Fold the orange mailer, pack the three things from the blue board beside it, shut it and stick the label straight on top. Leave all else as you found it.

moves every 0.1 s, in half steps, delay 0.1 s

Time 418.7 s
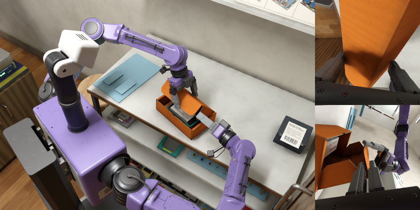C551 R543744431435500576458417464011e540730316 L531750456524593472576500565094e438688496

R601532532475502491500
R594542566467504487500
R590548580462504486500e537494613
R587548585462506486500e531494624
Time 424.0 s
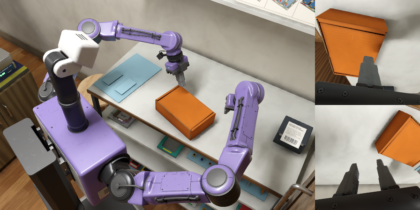C551 R574740434498592538401491515040e542697336 L529754483525593471576500565000e432696505

R499500499
hold
hold
hold
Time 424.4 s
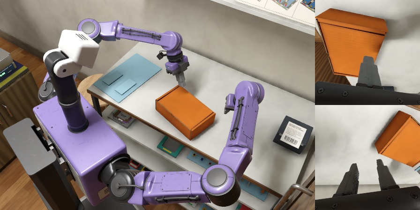C551 R574740434497592538401491515040e542697337 L529754483525593471576500565000e432696505

hold
R504502499500498497500
R517508498503496492500e505516493
R536518494506494483500e508524488
R556528489508490473500e508534479
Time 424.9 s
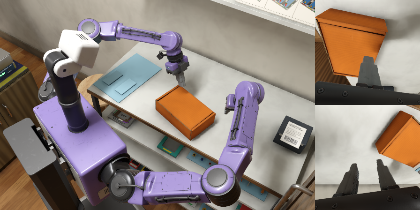C551 R574740434498593538401492514040e542698336 L529754483525593471576500565000e432696505

R576536484509486462500e507538472
R591540478509484451500e507546466
R606538470508480441500e504552461
R613534460505478432500e500556453
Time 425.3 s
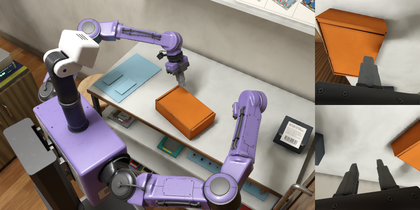C551 R586746432514589543401512506040e543704332 L529754483525593471576500565000e432696505

R616530452500474426500e496558452
R614520443494472421500e489556444
R606510437489470418500e486550447
R592500434483472417500e481546444
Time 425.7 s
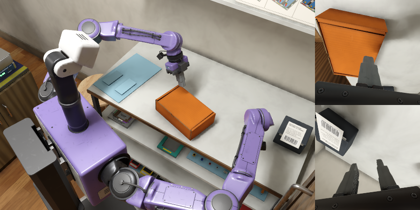C551 R604751426538579548411546495040e543714324 L529754483525593471576500565000e432696505

R576492438479472421500e478540447
R560488441477476428500e478534452
R546488449478478438500e479526460
R531488457479482451500e481516468
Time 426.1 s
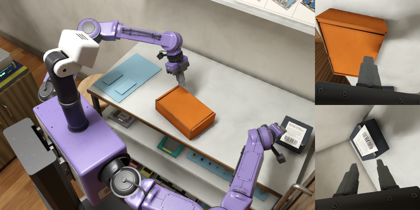C551 R620752415563559551445580475040e540721315 L529754483525593471576500565000e432696505

R519490471484488465500e487512477
R511494482491492478500
hold
R501498499
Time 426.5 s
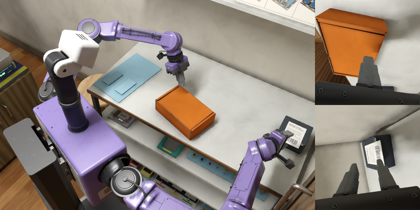C551 R625750408573545552473588461040e537723311 L529754483525593471576500565000e432696505

hold
hold
R505526506500502500500
R512552510500504500500
R516576515499506501500
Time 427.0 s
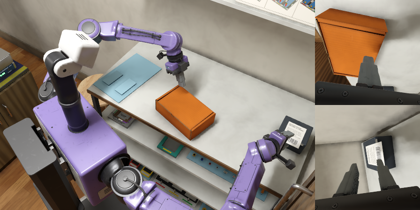C551 R626750408573544552475588461040e537724310 L529754483525593471576500565000e432696505

R521574516500506500500
R525556521
R532530522500504500500
R536506524
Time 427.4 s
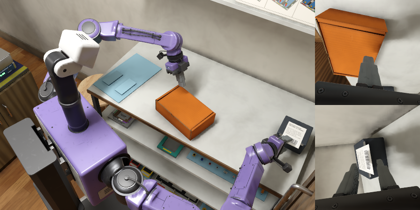C551 R629761410575544550474588461040e540726315 L529754483525593472576500565000e432696505

R535496523
R523494516
hold
hold
